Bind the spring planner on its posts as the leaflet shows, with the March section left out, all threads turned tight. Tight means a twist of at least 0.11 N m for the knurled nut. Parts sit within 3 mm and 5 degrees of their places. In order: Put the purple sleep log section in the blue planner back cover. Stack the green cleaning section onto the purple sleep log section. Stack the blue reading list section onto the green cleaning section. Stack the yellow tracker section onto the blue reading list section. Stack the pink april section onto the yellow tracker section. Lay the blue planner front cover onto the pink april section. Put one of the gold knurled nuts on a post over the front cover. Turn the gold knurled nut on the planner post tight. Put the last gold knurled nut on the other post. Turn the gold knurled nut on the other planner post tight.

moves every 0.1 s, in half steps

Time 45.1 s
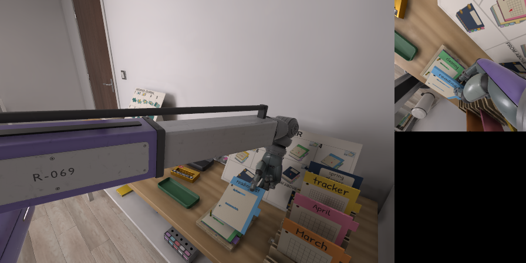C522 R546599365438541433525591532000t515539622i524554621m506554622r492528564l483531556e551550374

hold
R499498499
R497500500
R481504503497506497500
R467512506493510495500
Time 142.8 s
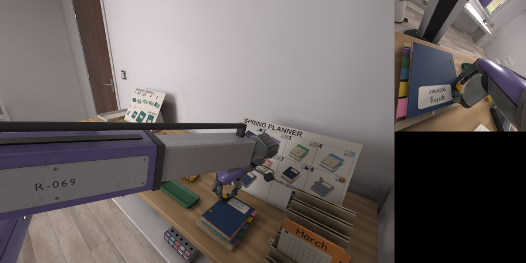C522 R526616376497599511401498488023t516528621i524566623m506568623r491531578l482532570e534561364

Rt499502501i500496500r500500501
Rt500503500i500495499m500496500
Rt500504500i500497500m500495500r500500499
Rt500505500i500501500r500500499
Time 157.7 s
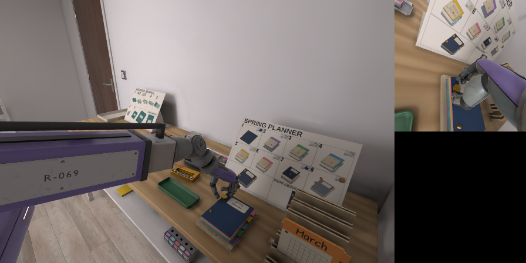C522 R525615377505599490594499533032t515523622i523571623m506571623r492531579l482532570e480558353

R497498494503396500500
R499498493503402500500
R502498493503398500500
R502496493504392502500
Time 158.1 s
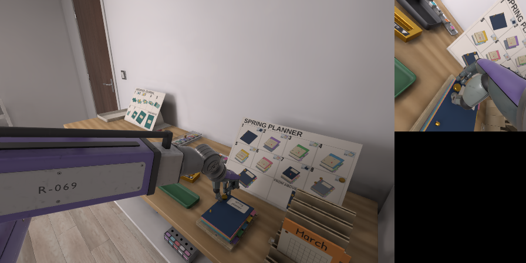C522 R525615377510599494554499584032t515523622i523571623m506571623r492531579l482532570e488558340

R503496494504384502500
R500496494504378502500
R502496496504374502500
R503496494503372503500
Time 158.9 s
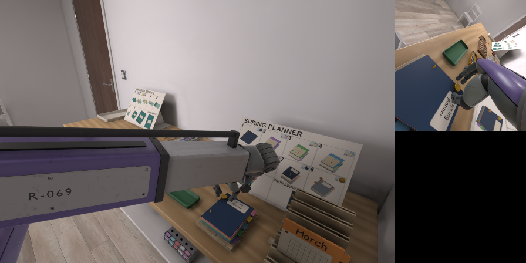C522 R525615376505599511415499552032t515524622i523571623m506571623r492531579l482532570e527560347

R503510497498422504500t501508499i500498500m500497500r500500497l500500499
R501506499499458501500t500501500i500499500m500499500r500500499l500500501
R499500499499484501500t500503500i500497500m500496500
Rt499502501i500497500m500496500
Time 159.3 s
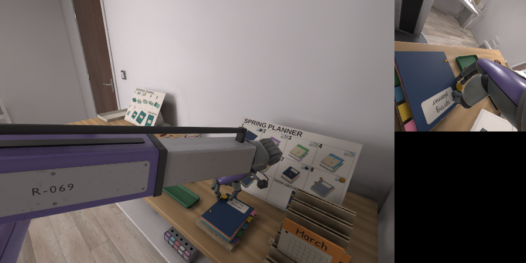C522 R526616376501599511402498519026t516528621i523569623m506568623r492531578l482532570e532561356

Ri500497500m500496500
Rt500503500i500497500m500496500
Rt500504500i500497500m500496500
Rt500504500i500497500m500501500
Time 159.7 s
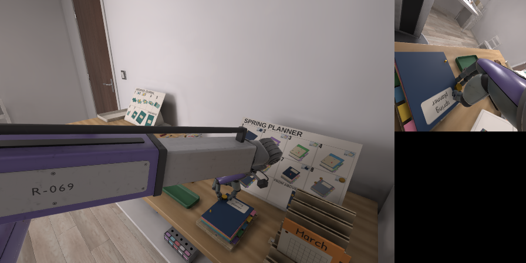C522 R526616376500599511402498519019t515531622i523565623m506564623r492531578l482532570e532561356

Rt500504500i500496500
Rt500504500i500496500
Rt500504500i500496500
Rt500502500i500496499
Rt500501500i500499500
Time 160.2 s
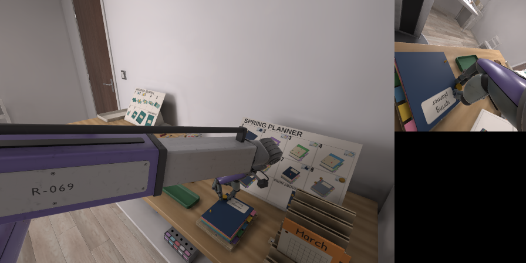C522 R526616376500599511402498519015t515533622i524561622m506566623r492531578l482532570e532561356

Rt501510496i499496499m500495498r500500498l501500499
Rt502519493i498492498m500491497r500499496l501499497
Rt503524489i498488496m500488495l502499496
R499500499t503522490m500489496r500499496l502499496
Rt503522490r500499496l502500496
Ri498490497r500499496l501499496
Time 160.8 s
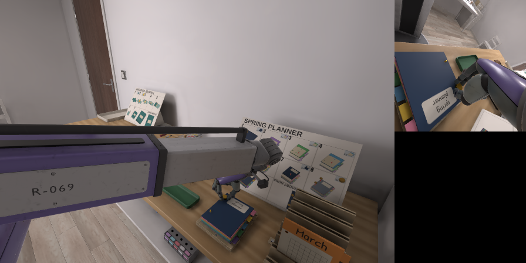C522 R526616375500599511402498519011t515536621i524559622m506564622r492530573l484531564e532561356

Rr500499496l501499496
Rr500499496l501499496
Rr500499496
R497500500500520500500r500499496
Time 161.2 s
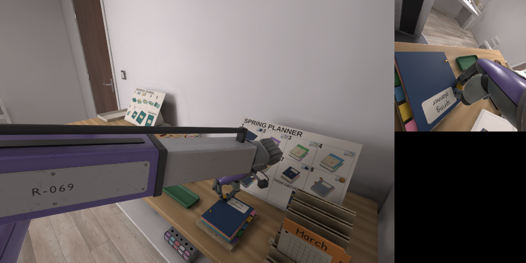C522 R526616376500599511402498519011t515536621i524559622m506565622r492529569l484530560e532561356

R494500500500544500500r500499496l500501499
R493500501500576500500
R493500501501596499500
R493500504503610500500t506522490m499488495r500500497l500501499
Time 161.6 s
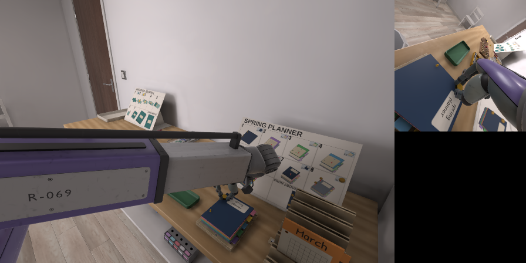C522 R525616375505599509423499564010t511536621i523557622m507565623r492528567l483530558e526561347

R496500504503614500500i499493498
R495500507503614500500
R497500506501614499500t511522491r499501498
R498498507501614499500
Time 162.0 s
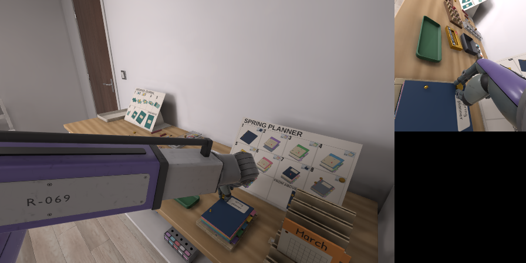C522 R524616376509600503486498599008t511536621i524554621m507566623r492528565l483531557e508560337

R501498507501614499500t513522490i498497499m499486494r499501498
R504500507501604499500
R505500506502584496500t502520491i499499499m499481492r500500498
R507498502502554496500t496513495i499495498m499487496
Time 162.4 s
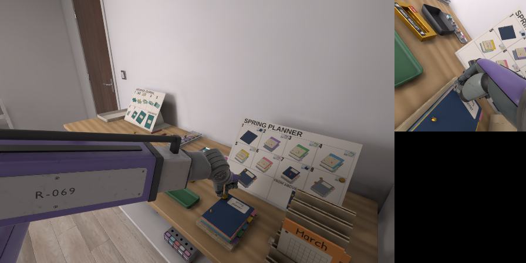C522 R524616378510599497545498589000t523549616i523557621m507561621r492529564l483531557e491560338

Rt495510496i499490497
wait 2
Rt496512494i497487496m499488495
Rt496510495i497489496m499489495r500500499
Rt494500500i498496499m500495498r500500503l500501504
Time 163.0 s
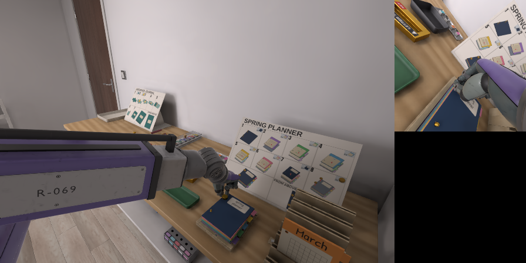C522 R524616378510599497551497586000t523548617i524557622m506561622r492529564l483531557e488560340

Rt493486504i500507501m500503500r500501506l500499508
Rt492479504i500509501m500507500r499502512l500501509
Rt491478504i500510501m500507500r499502510l500500506
Rt490480503i500506500
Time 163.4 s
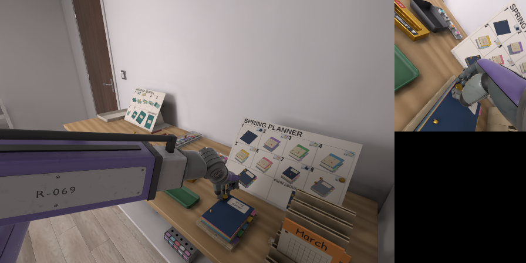C522 R525616377511599497551497586021t517531621i523567623m506568622r491530576l483531565e488560339

Rt492486501r500501503l500501506
Rt495490501m500500501
R500498497500492500500t497490501i500503500m500502500
R499492496500470500500t499491501m500502500
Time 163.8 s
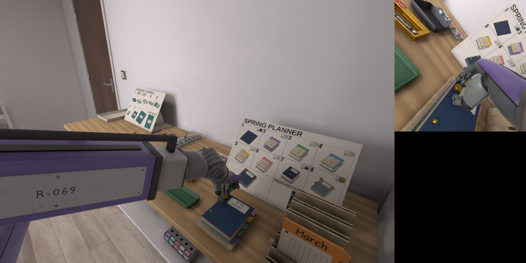C522 R525616377511599497548498588034t511520622i524569623m506570623r492531579l482532570e489560339

R500490494500440500500t500493501
R500490494500414500500t502501500
R500494494501396501500t503507500
R500496494501388501500
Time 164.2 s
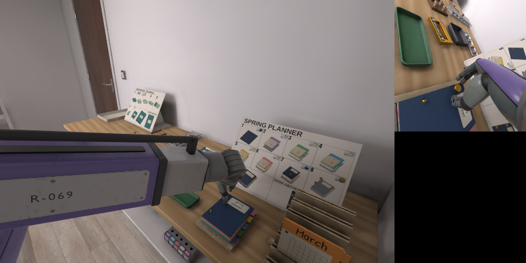C522 R524615376511599502494498600036t513520622i524571623m506571623r492531579l482532570e500559336

R503496494501386501500t502505500
R505496493501384501500t501503500
R504498496500384503500
R504500496499386501500
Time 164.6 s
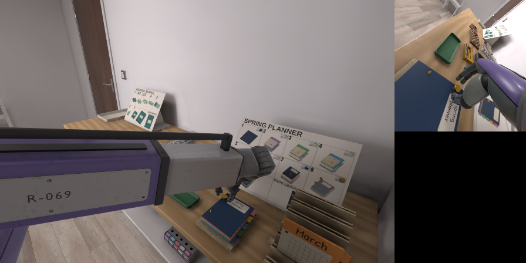C522 R525615376507599510428498569032t515524622i524571623m506571623r492531579l482532570e520559341

R504500496499392501500t501503500i500498500m500498500
R504506496499408501500t501505499i500499500r500500499l500501500
R503510497497432503500t500501500i500501500m500500501
R501508499499462501500t500501500i500501500m500500501
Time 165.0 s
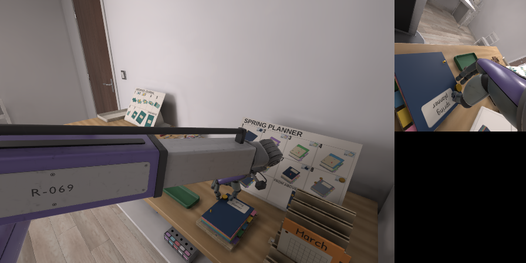C522 R525616376500599511402498522028t516527622i524570623m506570623r492531578l482533570e531561354

Rt500507498i500496500m500496499r500499498l500499499
Rt501513496i499492499m500493497r500499496l501499496
R499500499499500501500t499498500i500499500m500500499r499500500l500500501
Rt499494502m500502501r500501501
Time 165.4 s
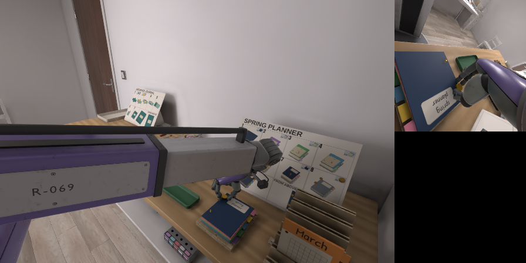C522 R526616376500599511402498519020t515532620i523566623m506566622r491531577l482532568e532561356

R499498499i501502500
Rt500496501i500497500m500497501
Rm500495500
Rm500495500
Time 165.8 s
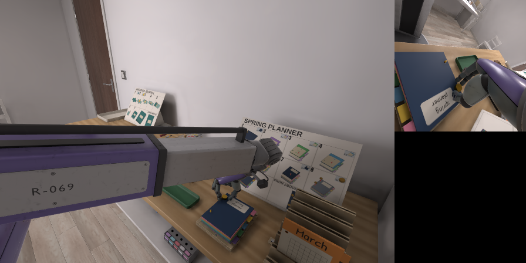C522 R525616376500599511402498519021t515529621i523565623m506564623r492532578l482532570e532561356

Ri500497500m500495500
Rt500498501i500497500m500495500
Ri500496500m500500499
Ri500496499
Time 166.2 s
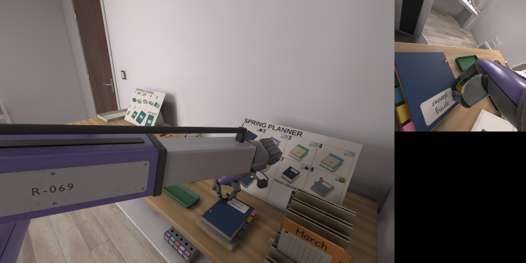C522 R525616376500599511402498519019t515529622i523561623m506563623r492532578l482532570e532561356

Ri500496499
hold
Rt500502500i500503501m500499500
Rt501511497i499498500m500495498r500499497l501499498
Rt502520493i499493498m499490496r500499496l501499496
Rt503522491i498490497m499488495r500499496l502499496
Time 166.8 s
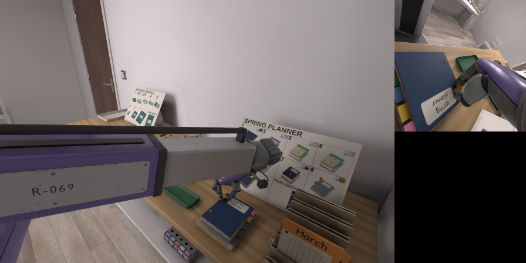C522 R526616376500599511402498519012t516534620i523559622m506563622r492531576l482532567e532561356

R499498499500502500500t502518492r500499496l502499496
R497498500500520500500t502517494i499492498m500488496r500499496l502500496
R497498500500544500500t501513496i500495499m500490497r500499496l501499496
R496498498500574500500t501515494i499493498m500489496r500499496l501499496
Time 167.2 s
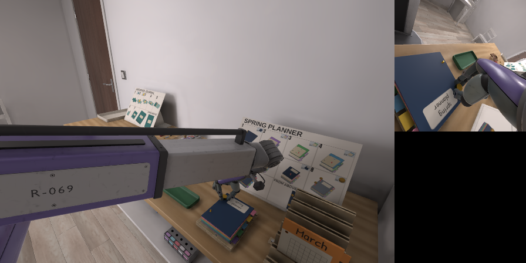C522 R525616376502599510407498536011t514534621i524558622m506563623r492530572l484531562e531561354

R494500500501596499500t502514495i499495499m499490496r500499496l500499496
R494500500501610499500t503516494i498495499m499488495r500499496
R496500501501614499500t505516494r500499496
R496498504503614500500t506517493i499494498m500487494r500499496l500501498
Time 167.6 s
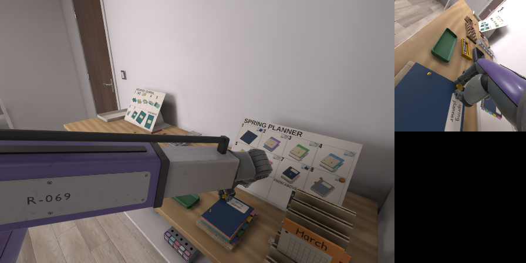C522 R525616376508600506452498588010t511535620i523557622m506563623r492529568l483530559e518561340

R496498504501612499500t508519492i499493498m500486494r500500496
R500498506501612499500t508517494i499497499m500486494r500500496
R503500506501612499500t505518493m499484493
R506500503501602499500t500515494m498483492r500500497
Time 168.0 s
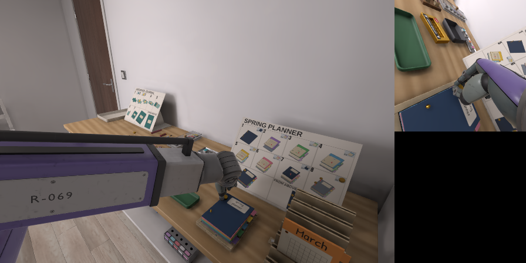C522 R524616377509600500523498597002t521541619i522553621m507563623r492528565l483531557e498560336

R507498502500582497500t497516494i499496499m498480492
R507498499500552497500t497513494i499493497m498484494
hold
Rt496513494i499492497m498485494
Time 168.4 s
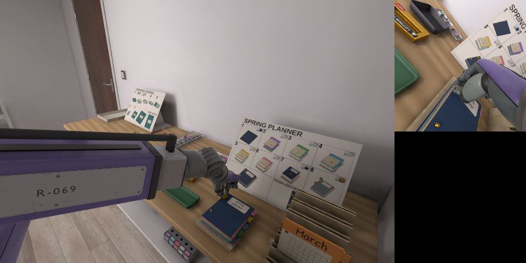C522 R524616378510600498551497586000t522545618i523555621m506560623r492528564l483531557e489560339

R503502492499500499500
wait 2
Rt496511495i498491497m499487494r499500499
Rt494501499i499498499m499494497r499500503l501499504
Rt493488503i500508501m499503499r499502510l500501507
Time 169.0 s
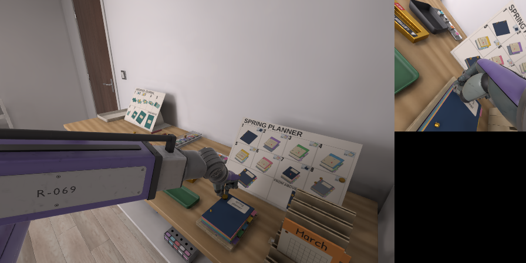C522 R524616378510599498551496586000t523545618i523556621m507560623r492528565l483531557e488560339

Rt492482504i501511502m500508500l499502512
Rt491480504i501511501m499508500r500501505l499502510
Rt491484503i501507501m499506500r500501503
Rt496491501i500503500m499502500r500501503l500501504
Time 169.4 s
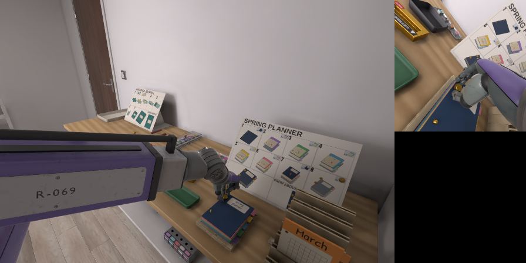C522 R525616377510599498552497586025t515528621i524567623m506569623r492530575l482532568e488560339

Rm500499500r500501503l500501502
R500500497499490499500t499493501i500502500m500501500
R499494496499468499500t500493501i500503500m500502500l501500501
R500490494497440500500
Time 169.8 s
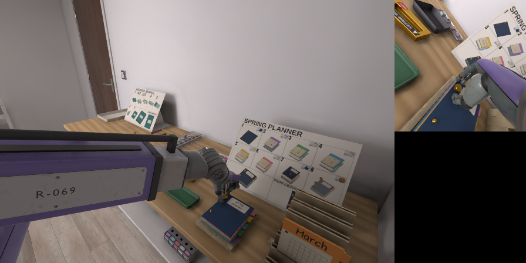C522 R525616377511599498545497589033t513521622i524570623m506570623r492531578l481533570e490559338

R500490494499412501500t501499500
R500494494500394500500t502504499
R500498494501386501500
R503498494501384501500t501504500
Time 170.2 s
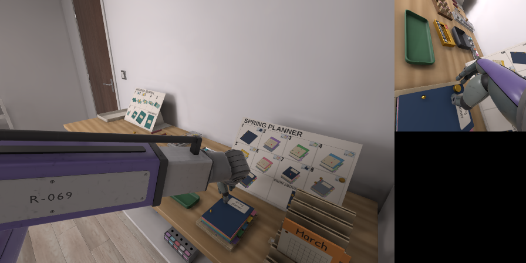C522 R524615376511599503486498599034t514522622i524571623m506571623r492531578l482532570e505559336

R505498493500384503500
R503498494500384503500
R504498496500384503500
R504500496499390501500t500503500i500498500m500498500
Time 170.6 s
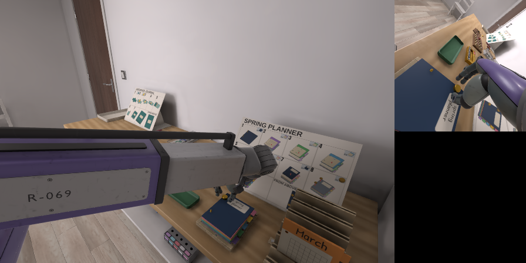C522 R525615376506599510423498563032t515524622i524571623m506571623r492531578l482532570e524560345

R504506499499406501500t501506499r500500499
R503510497499430501500t500501500i500499500m500499500r499500500
R501506499500460503500t500500499i500499500m500499500
Rt500499500
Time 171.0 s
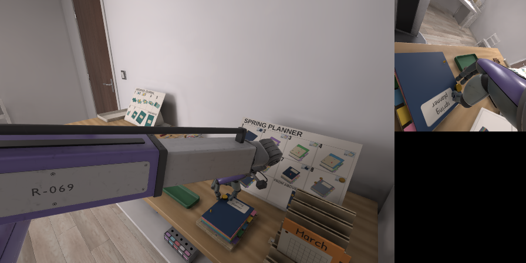C522 R526616376500599511402498521026t516528622i524569623m506569623r491531578l482532570e532561356

R499500499
Rt499499501
Ri500499500m500499500
Rt500503500i500496500m500496500
Rt500504500i500495500m500495500
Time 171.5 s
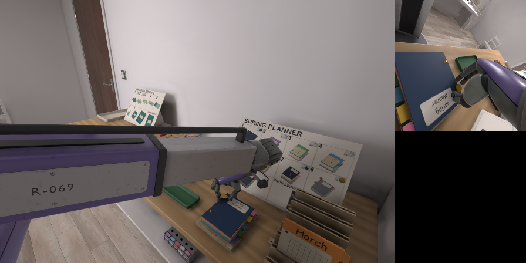C522 R525616376500599511402498519025t515527622i524568623m506568623r491531578l482532570e532561356

Rt500505500i500495500m500495500
Ri500494499m500495500
R499502499500500500500t500504500i500495499m500495500
Rt500505500i500496499m501500500
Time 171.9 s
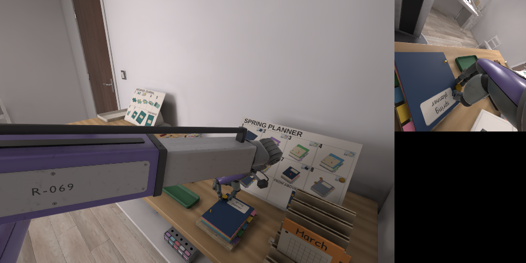C522 R525616376500599511402498519015t515531622i524560622m506562623r491531578l482532570e532561356

Rt500501500i500499500
hold
Rt500500499
Ri500497500
Ri500495499
hold
Rt501507498i499498499m499496498r500500499l501500500
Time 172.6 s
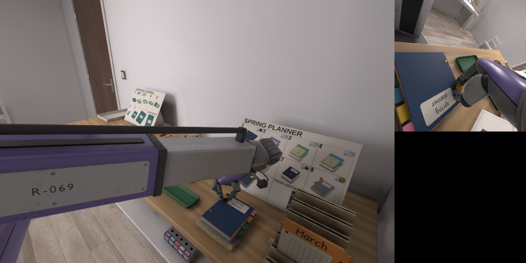C522 R525616376500599511402498519014t515531621i524557622m507563623r491531578l482532570e532561356

Rt502517495i498495499m499491497r501499496l501499497
Rt503524490i498490497m499488495l502499496
Rt503523491r500499496
R499500499500520500500i498489496m499488495r500499496l502500496
R497498500500544500500i498492497m499487494r500499496l501499496
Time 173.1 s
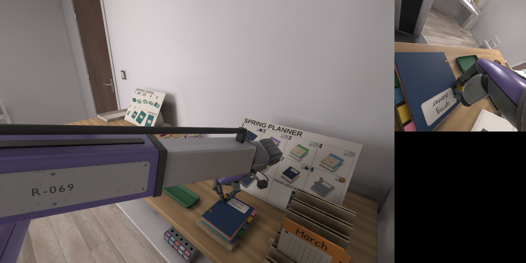C522 R525616375500599511403498522009t515534621i524554621m506562623r492530574l483531566e532561355

R496500501500574500500r500499496l501499496
R494500503500596500500m500486494r500499496l501499496
R496500504503610500500i498494498r500499496l501500496
R496500504503616500500
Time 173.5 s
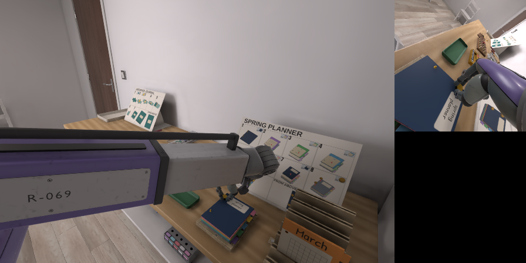C522 R525616375506599508429498570008t512534621i523552620m507563623r492529570l483530561e523561343

R497500506501616499500t506521491i498497499m499484493r500499496
R501500507501614499500t506523491i499497499m498480492r500500496l500501498
R504500507501614499500
R505500506501614499500t500518493i499495498r500500497
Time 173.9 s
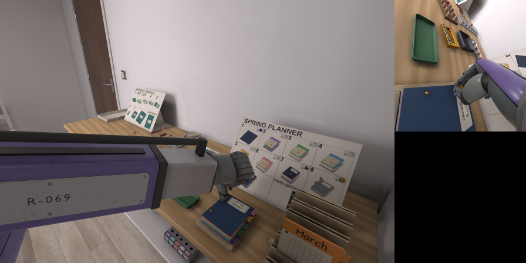C522 R524616376509600502495498600000t519541619i522548619m505563624r492529566l483531557e503560336

R506500503500602497500t499518492m500479491r500500497
R507500502502584496500i499494497m501483493
R507500499502554496500
hold
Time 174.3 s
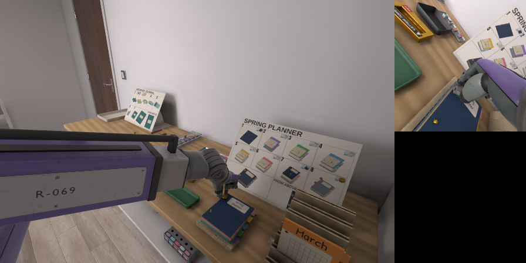C522 R524616378510600498549497587000t521542620i523550619m508562624r492528565l483531557e489560339

hold
hold
Rt498516493i498493497m497485494
Rt499507498i499496499m498494498r500500499
Rt500500499i500499500m501500500r500500501
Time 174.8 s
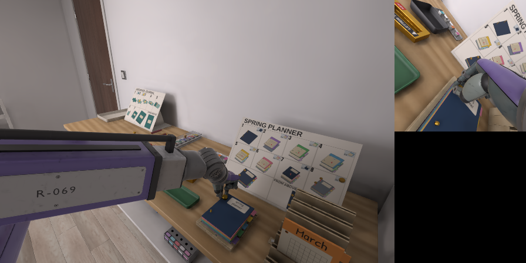C522 R524616377510599498551497586001t522541620i524552620m508562624r492528565l483531557e488560339

Rt500500499i499500500m501501500r499500500
Rt499499499r500500499
Ri499500500m500500499r500500499
Rt498498500i500501500m500502499
Rt496493501i500506501m499505499r500500502l500500502
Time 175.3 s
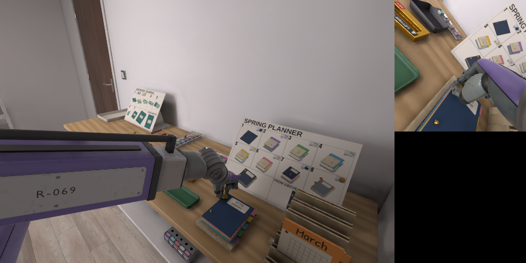C522 R524616377510599498551497586004t523539620i524554621m509565624r492528565l483531557e488560339

Rt493486502i500515502m498508499r499501505l500500506
Rt491484502i500517501m498505499r499501505l500499507
Rt491485501i499513500m498501499l499501507
Rt493488501i500503500m499497500r500501503l500500504
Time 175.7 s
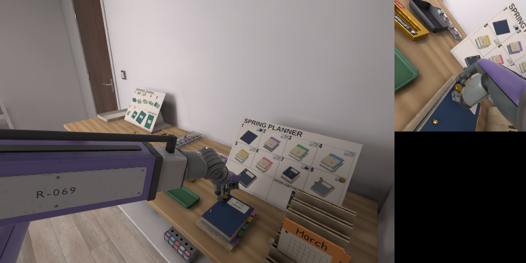C522 R525616377510599497551497586029t515526621i524570623m507571623r492529571l482530563e488560339

R500500497t495489501i500501500m499500500r500501503
R500496497500480500500t497491501r500501503l500501502
R499490496500454500500t499493501m500502500r500501503l500501502
R500490494500424500500t501498500r500501503l500501502
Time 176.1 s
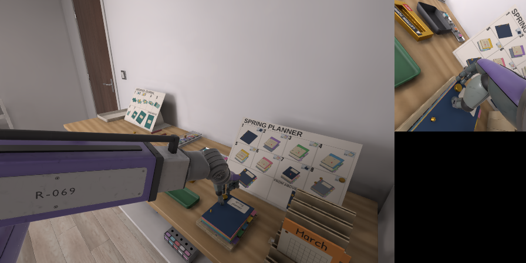C522 R525615377511599498541497591040t510515622i524571623m506571623r492531575l482531566e491559338

R500492494500404500500t504506500r500501503l500501502
R500496494500390500500t504509500l500501504
R502496493500386500500
R503498494501386501500
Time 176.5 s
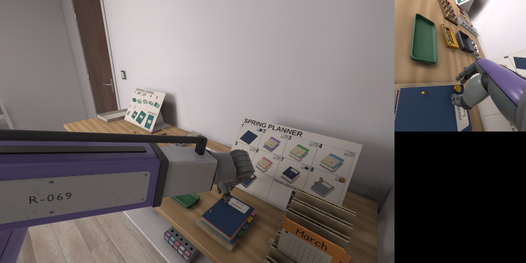C522 R525615376511599505476498597034t514522622i524571623m506571623r492532578l482532570e508559337

R503498494500386503500
R504498496500386503500
R504498496499386501500m500499500
R504504496499398501500m499500500
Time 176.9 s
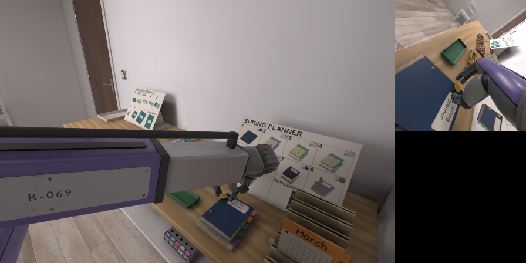C522 R525615376505599511417498556032t514524622i524571623m506571623r492532578l482532570e526560346

R503510497499416501500t501506499i500498500m500497500r500499499
R501508499499446501500t501501500i500501500m500499500
R500504500t500502500i500498500m500498500
Rt500507499i499497500m500497499r500500498l501500499
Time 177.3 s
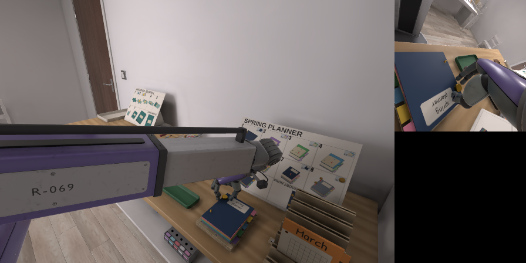C522 R526616376500599511402498519028t516527622i524571623m506569623r492531578l482532570e532561356

Rt501515496i499493499m500493498r500499496l501499496
Rt501517494i499492498m500492497l502499496
Rt500496501i501500500m500500501r500500501l500500502
Ri501501501m500503502
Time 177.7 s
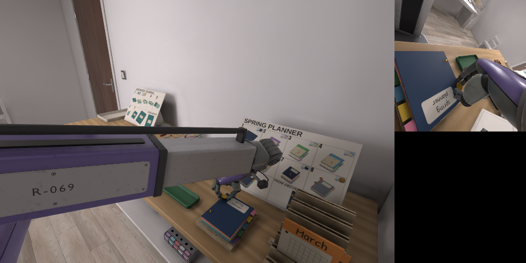C522 R526616376500599511402498519014t516534620i523563622m506565621r492530575l483531567e532561356

hold
Ri500498500
Ri500496500m500501500
Ri500496500
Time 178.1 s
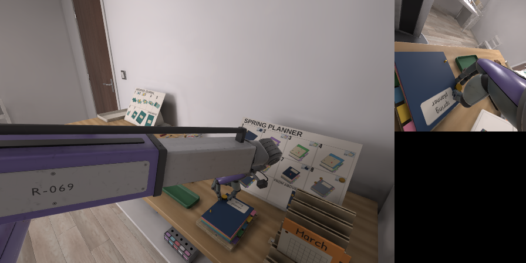C522 R525616376500599511402498519020t515531621i524563623m506567623r492531578l482532570e532561356

Ri500496500
Ri500496499
Ri500495499
hold
Rt500505499i499499500m500496499r500500499
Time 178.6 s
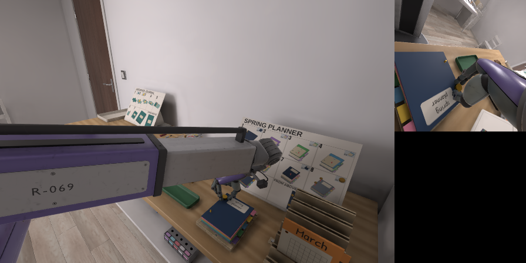C522 R525616376500599511402498519018t515530621i524559622m506568623r492531578l482532570e532561356

Rt501515496i498494499m500490497r500499496l501500497
Rt502523491i498490497m499487495l502499496
Rt502520492i498489497r500499496
R499498499500508500500t502520492i498488496m499489496r500499496l502499496
